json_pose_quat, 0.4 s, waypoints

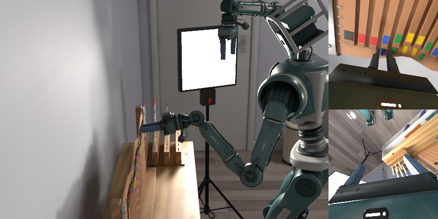R 353 -5 427, 0 0 -100, 0 100 0, 110. L 526 440 205, 87 46 -17, -47 88 0, 21. Base. Camera -302 1728 849, 47 -81 -35, -87 -49 -3
{"right": {"position": [0.353, -0.005, 0.427], "rotation": [0.000, 0.001, 1.000, 0.001], "gripper": 0.110}, "left": {"position": [0.526, 0.440, 0.205], "rotation": [0.624, -0.186, 0.743, 0.155], "gripper": 0.021}, "base": [0.000, 0.000, 0.000]}

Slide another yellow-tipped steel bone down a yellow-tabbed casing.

{"right": {"position": [0.352, -0.006, 0.427]}, "left": {"position": [0.499, 0.400, 0.246], "rotation": [0.623, -0.191, 0.742, 0.157]}}
